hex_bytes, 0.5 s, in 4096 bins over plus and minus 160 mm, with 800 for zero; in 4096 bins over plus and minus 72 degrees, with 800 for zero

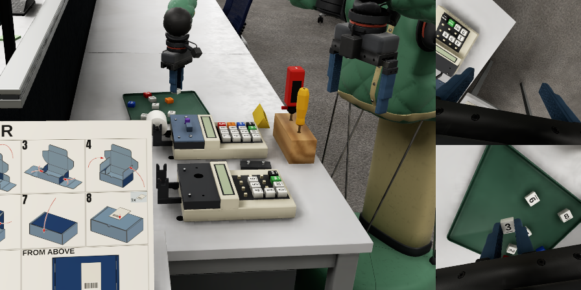R -100 630 1745, 0 100 0, -49 0 -87, 21. L 268 356 987, 0 100 0, 55 0 -84, 110. Base. Camera 711, 2 43 90, 100 -5 0

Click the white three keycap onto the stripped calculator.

D33A987948057F5B1FFFF7F780A80A800800800000800800800
